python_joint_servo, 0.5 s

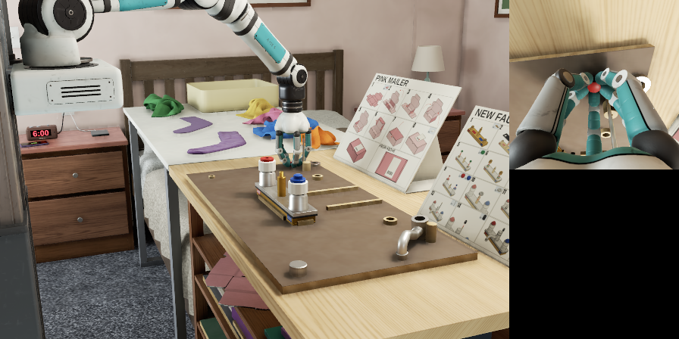R joints -22 75 56 0 49 85, 693 260 33, 0 0 -100, 46 -89 0, 17, tips 0 -16 147, 15 -5 148, 10 14 148, -10 13 148, -15 -5 147. Torso joints 836. Base. Camera 5 -1262 457, 34 90 -26, 93 -36 -2
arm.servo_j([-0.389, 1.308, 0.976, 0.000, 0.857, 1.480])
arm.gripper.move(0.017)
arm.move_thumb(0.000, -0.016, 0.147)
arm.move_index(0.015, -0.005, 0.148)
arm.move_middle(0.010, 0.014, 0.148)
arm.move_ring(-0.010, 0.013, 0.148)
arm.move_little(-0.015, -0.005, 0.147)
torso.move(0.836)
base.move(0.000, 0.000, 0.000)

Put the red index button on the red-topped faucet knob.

arm.servo_j([-0.388, 1.244, 1.026, 0.000, 0.872, 1.480])
arm.gripper.move(0.001)
arm.move_thumb(0.000, -0.013, 0.145)
arm.move_index(0.011, -0.003, 0.144)
arm.move_middle(0.007, 0.009, 0.145)
arm.move_ring(-0.007, 0.008, 0.145)
arm.move_little(-0.011, -0.003, 0.144)
